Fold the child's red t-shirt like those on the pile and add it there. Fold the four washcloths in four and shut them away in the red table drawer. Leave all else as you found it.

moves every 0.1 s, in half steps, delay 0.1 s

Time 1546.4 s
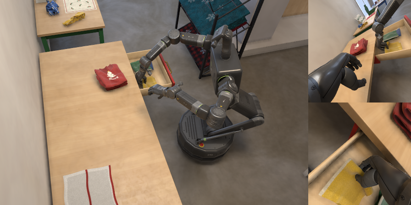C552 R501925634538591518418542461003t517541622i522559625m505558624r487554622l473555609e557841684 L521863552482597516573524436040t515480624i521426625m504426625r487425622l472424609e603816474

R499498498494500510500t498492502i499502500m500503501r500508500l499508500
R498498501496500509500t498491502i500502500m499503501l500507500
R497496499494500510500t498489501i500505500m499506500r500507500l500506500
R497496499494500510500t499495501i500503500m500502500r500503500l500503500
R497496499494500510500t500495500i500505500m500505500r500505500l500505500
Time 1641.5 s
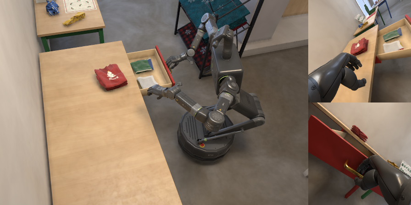C552 R554923678454588486416452474008t516537622i521558624m504562624r487565622l473567610e630839738 L519863551482597516573525436040t515480624i521426625m504426625r487425622l472423609e601824472

Rt503522490i500490496m500494497r500494500l500494500
Rt503523489i500489495m500496498
Rt503523488i499489495
Rt503524488i499488495m500496499
Rt503527486i499486494m501493498r500496500l500497500
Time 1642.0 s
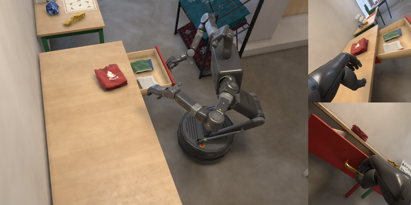C552 R554924678454588486416452474000t516541621i521556623m504557623r487560622l473561610e629840738 L519863551482597516573524436040t515480624i521426625m504426625r487425622l472423609e601824472

Ri499485494l500496500
Rt503528486i499485494m500493498r501494498
Rt503529485i499485494r501493497l501497499
Rm500494498l501496499
Rt504530484r500496498
Rl500498499
Rm500496498l501498499
hold
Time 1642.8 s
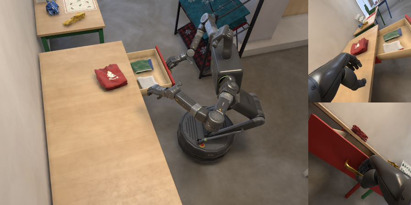C552 R554924678454587486417452474000t516540622i521553623m504554623r487556621l473558609e629840738 L519863551482597516573524436040t515480624i521426625m504426625r487425622l472423609e601824472

hold
R496492498l500499500
R491492496
R485490495
R482490492t504531483i499489495m500498499l501498499
R477488493r501499500e489502497
R476488491t504530484i500489495m501497498r501497499l500498499e492506498
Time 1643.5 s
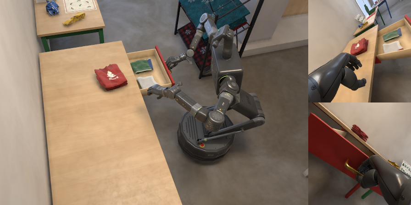C552 R552924677454588486416452474000t516540622i520551622m504552622r487554620l473558609e626840738 L520863551481597516573525436040t515480624i521426625m504426625r487425622l472423609e601824472

R473488490l500499500
R472488491
R470488488
R467488487l500498500e479504496
R464488486m499499500e482508497
